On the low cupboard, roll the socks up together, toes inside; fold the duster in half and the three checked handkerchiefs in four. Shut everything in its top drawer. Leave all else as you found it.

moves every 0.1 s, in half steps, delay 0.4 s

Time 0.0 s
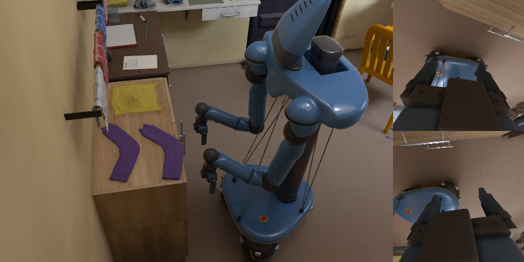C545 R510898631500600500471500596094e586860620 L520893541500600500471500596094e594859522

hold
E503490
E510465
E520433
E528407
E530399
E526412
E517443
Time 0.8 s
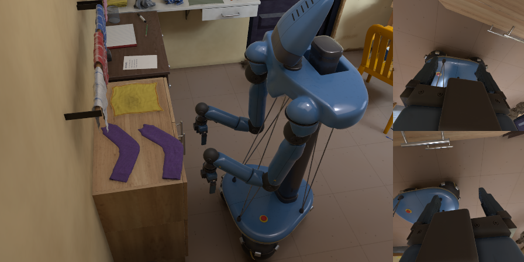C545 R510898631500600500471500596094e586860620 L520893541500600500471500596094e594859522

hold
hold
hold
hold
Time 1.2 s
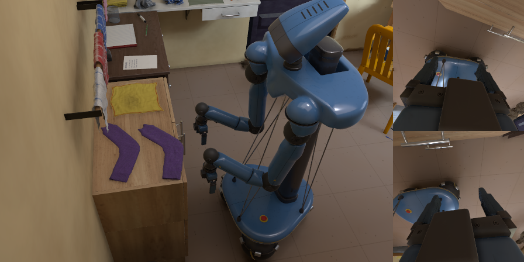C545 R510898631500600500471500596094e586860620 L520893541500600500471500596094e594859522

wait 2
E501499
E515498
E542496
E576493
E606490
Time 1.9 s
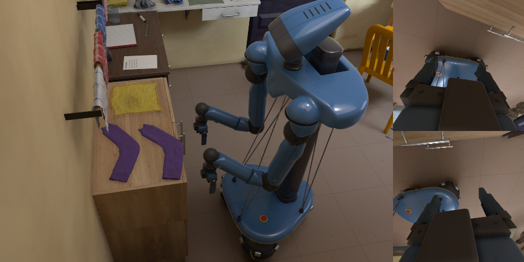C545 R510898631500600500471500596094e586860620 L520893541500600500471500596094e594859522

E627489
E634488
E626489
E605490
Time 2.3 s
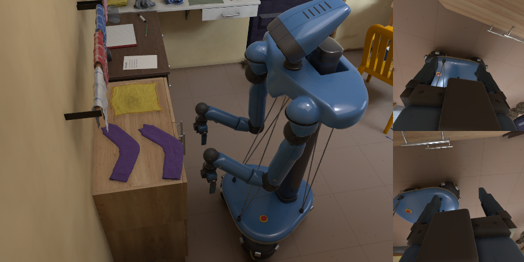C545 R510898631500600500471500596094e586860620 L520893541500600500471500596094e594859522

E572493
hold
hold
hold
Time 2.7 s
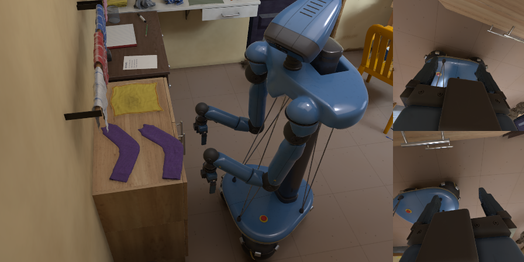C545 R510898631500600500471500596094e586860620 L520893541500600500471500596094e594859522

hold
hold
hold
hold
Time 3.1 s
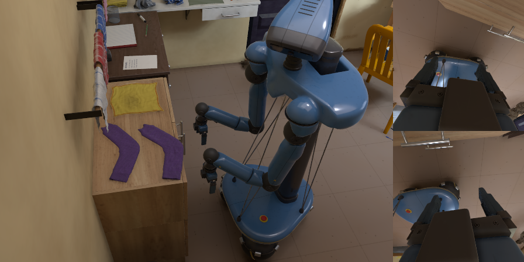C545 R510898631500600500471500596094e586860620 L520893541500600500471500596094e594859522

E492503
E469509
E436519
E403528
E382534
E377535
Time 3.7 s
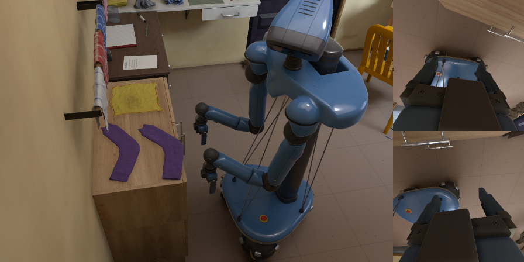C545 R510898631500600500471500596094e586860620 L520893541500600500471500596094e594859522

E390532
E419524
hold
hold
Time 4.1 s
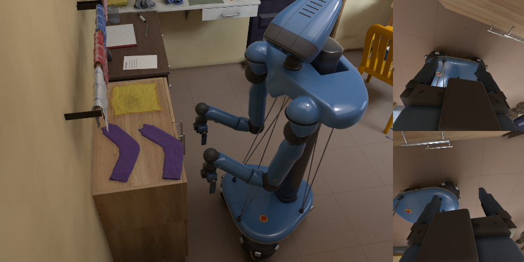C545 R510898631500600500471500596094e586860620 L520893541500600500471500596094e594859522

hold
hold
hold
hold
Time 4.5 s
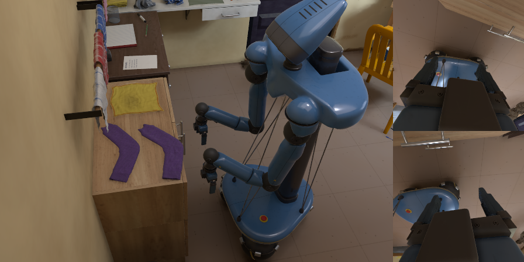C545 R510898631500600500471500596094e586860620 L520893541500600500471500596094e594859522

hold
R500498500 L500498500
R500492500e500492500 L500492500e500492500
R500482500e500482500 L500482500e500482500
R500472500e500470500 L500472500e500472500
R500462500e500464500 L500462500e500464500
R500454500e498460499 L500454500e498460499
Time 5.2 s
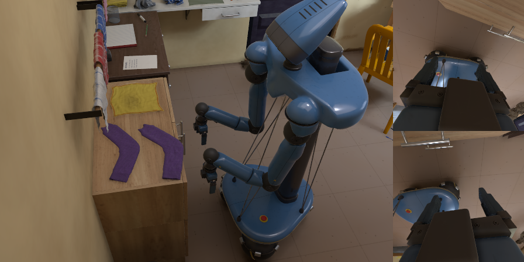C545 R510898631500600500471500596094e586860620 L520893541500600500471500596094e594859522

R500450500e498460501 L500450500e498460501
R500452500e498460499 L500452500e498460499
R500458500e500458500 L502458501e500458500
R500460500e500458500 L502462501e502458501
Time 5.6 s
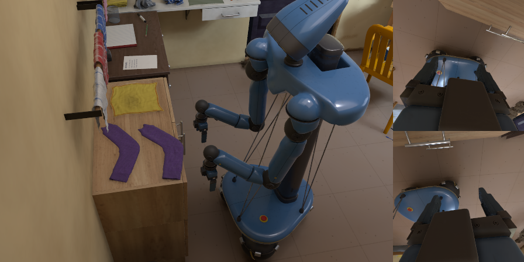C545 R510893631500600500471500596094e586854620 L520888541500600500471500596094e593854522

R500460500e500458500 L500460500e500458500
R500458500e500458500 L500458500e500458500
R500458500e500458500 L500458500e500458500
R500456500e500458500 L500458500e500460500
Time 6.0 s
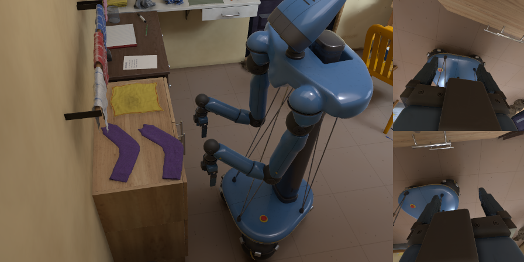C545 R510881631500600500471500596094e586845621 L520876541500600500471500596094e593844522

R500460500e500460500 L501460498e500460500
R500460500e500460500 L500460500e500460500
R502458501e500460500 L500458500e502460501
R500458500e500458500 L500458500e500458500
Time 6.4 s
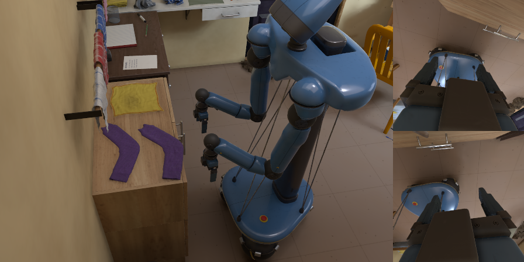C545 R510873631500600500471500596094e586836621 L520868541500600500471500596094e593835522

R500460500e500458500 L502460501e500458500
R500458500e500458500 L500458500e500460500
R500458500e500458500 L500458500e500460500
R500460500e502458501 L500460500e500460500
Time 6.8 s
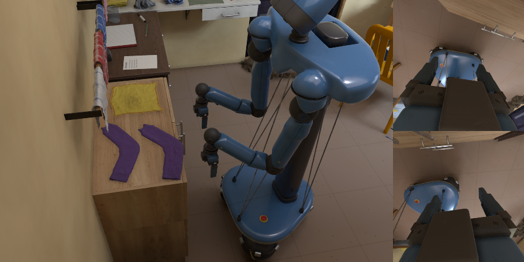C545 R510864631500600500471500596094e586827621 L520859541500600500471500596094e593826522

R500460500e500460500 L500460500e500460500
R502460501e500460500 L500458500e500460500
R500464500e502460501 L500464500e502460499
R500472500e504460499 L500474500e504462499
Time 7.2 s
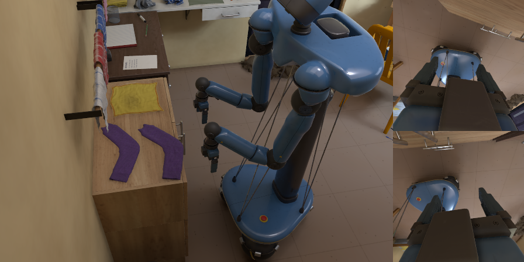C545 R510855631500600500471500596094e586817621 L520849541500600500471500596094e593817522

R500484500e504474499 L500484500e504474499
R500494500 L500492500
hold
hold
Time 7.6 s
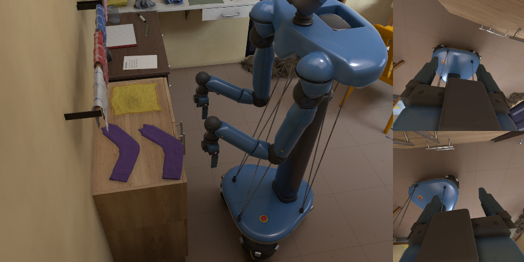C545 R510846632500600500471500596094e586808621 L520840541500600500471500596094e593808522

hold
R489466480495500515500 L499470475496500513500
R479436460491500529500 L496444451491500529500
R475426451490500534500 L497436441490500533500
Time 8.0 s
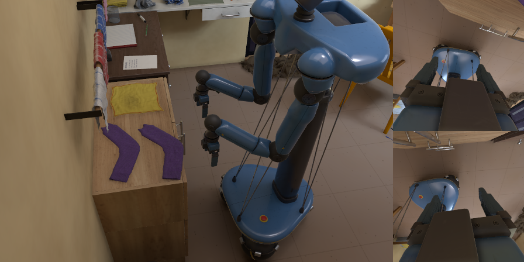C545 R510843631500600500471500596094e586805620 L520838541500600500471500596094e594804522

R474430448490500534500 L496438438490500533500
R472436448490500534500 L492444437490500533500
R469440445490500533500 L492448437489500530500
R470444441491500522500 L492452437491500522500
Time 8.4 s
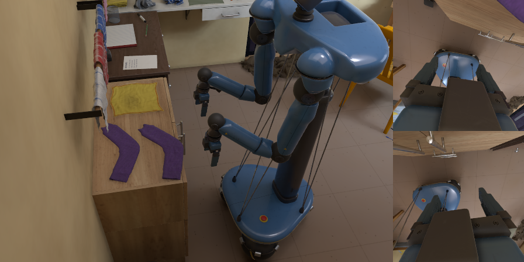C545 R508838629492600498471500596094e589805620 L520834537493600498471500596094e597805521

R470448439493500515500 L492454435495500515500
R471452437497500510500 L491460433497500510500
R470456434 L489462432496500505500
R466458431499500504500 L488462429496498505500
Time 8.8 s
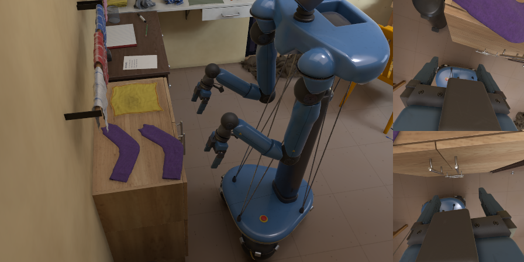C545 R501822615464593490471499596094e593804622 L518819522466593490472500596094e606805519

R467460429498500506500 L486464429498498506500
R466462425 L485468426498500506500
R466464421497498503500 L483468424498500506500
R464468418496498505500 L481472423498500506500
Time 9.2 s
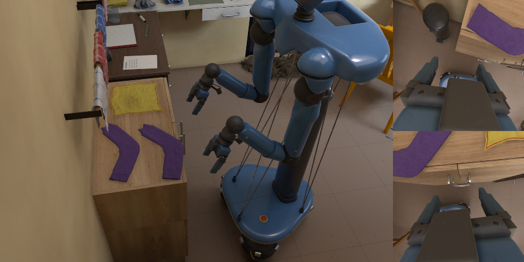C545 R495811601457589488472500596094e583805624 L516810507458590488472500596094e604805518

R465474423 L480478427496500505500
R479484452499500502500 L489486455
R494494486
hold
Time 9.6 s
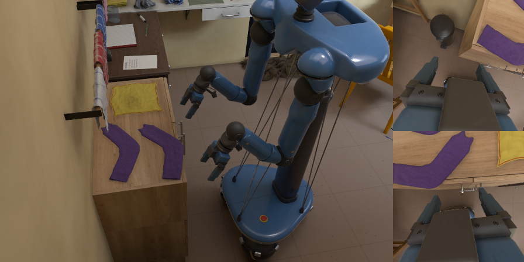C545 R487803585454588487471500596094e568805618 L513802491454588487471499596094e596805515

L501498502
hold
hold
R499500498 L498500499
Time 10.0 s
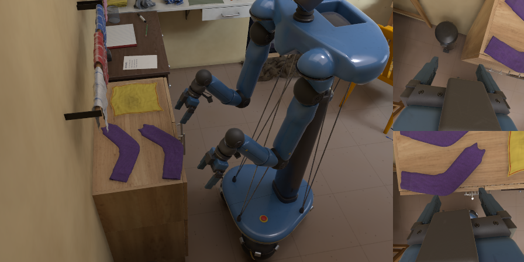C545 R482799573452587486472500596094e560803612 L510800480452587486472500596094e591804512

hold
hold
hold
B502498499
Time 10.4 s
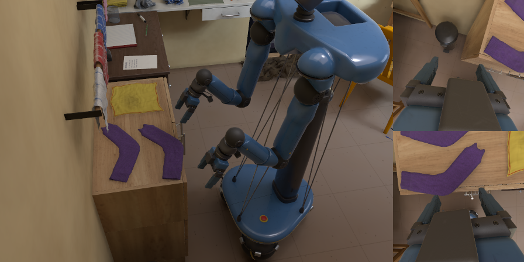C545 R482799574452587486471500596094e560803612 L510799481452587485472500596094e591804512

B507492497
L498500499 B514483494
B521474491
B527467489
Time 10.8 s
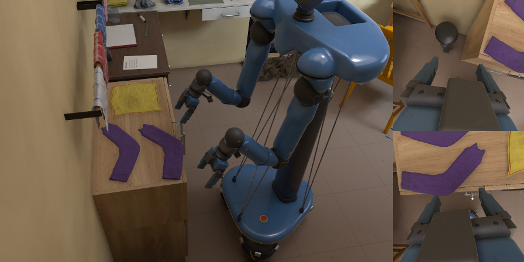C545 R482799574452587486471500596094e560803612 L510799481452587485471500596094e591804512

B531462487
B533458486
B534457485
B534458486
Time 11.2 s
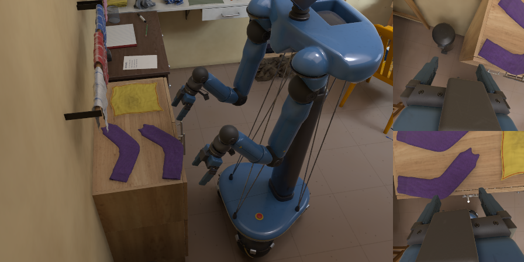C545 R476799580452587487473499596094e553803618 L502799486451586487473500596094e583804517

B532461486
B528465488
B523471490
B518479492
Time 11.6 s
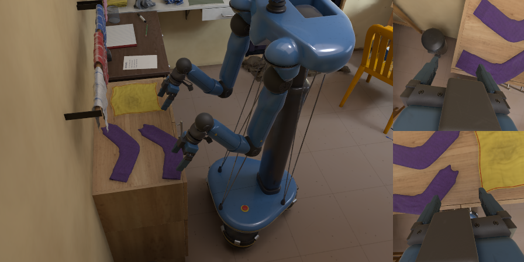C545 R456799600452587489477500597094e536803633 L478799505451587488477500597094e561804532

B511487495
hold
hold
hold
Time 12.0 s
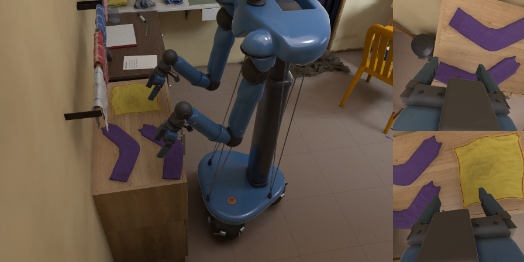C545 R440800618451587490481500598094e522803648 L459800522451587490481501598094e543804545

hold
hold
R497502504
hold
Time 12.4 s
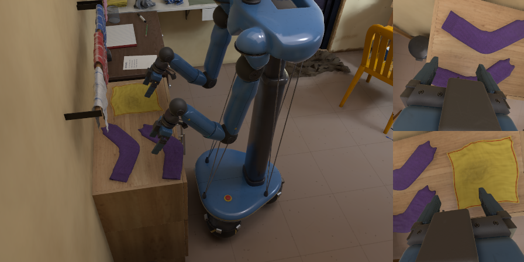C545 R437799621451587491482500598094e519803651 L455799525451587490482501598094e539804548

hold
hold
hold
R474516479503492494460 L475516493500504492460
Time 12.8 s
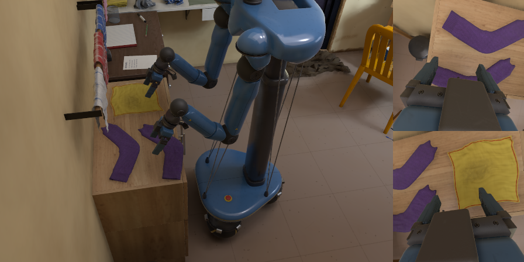C545 R437799621451587491482500598094e519803651 L455799525451587491482500598094e539804548

R445534457506482489460 L450534484499510485460
R436540449507480487460 L443540481499512484460
R438536450504480489500 L445536479499512484500
R444532451504478489460 L451532480497512483463
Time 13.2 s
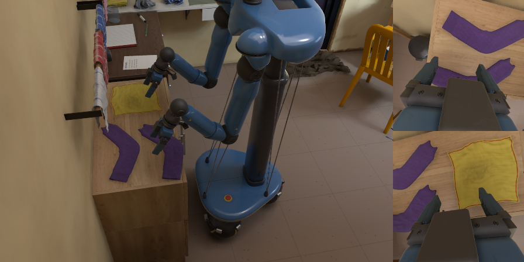C545 R438799621451587491482500598094e519803651 L455799525451586491482500598094e539804548

R449530456506480489472 L456530484497512483500
R451528458506480489500 L458528486499512484500
R451526458504480489500 L458526484499510484500
R455524459504482489500 L460524484499510484500
